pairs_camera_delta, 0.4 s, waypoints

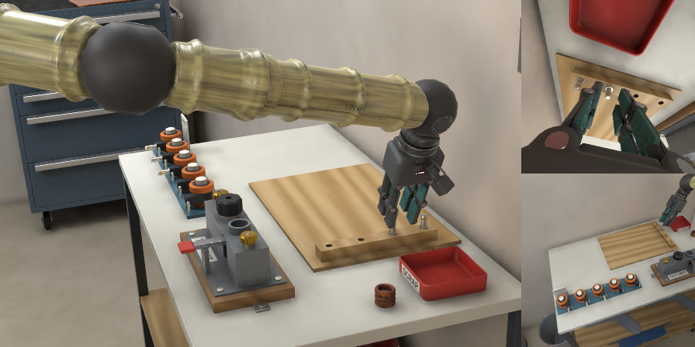R 237 61 1408, -7 70 71, -96 15 -24, 29. Camera 686, -6 -92 -38

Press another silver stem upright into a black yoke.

position x=+1 y=+35 z=+15 rotation rx=+0.0 ry=+0.0 rz=+0.1
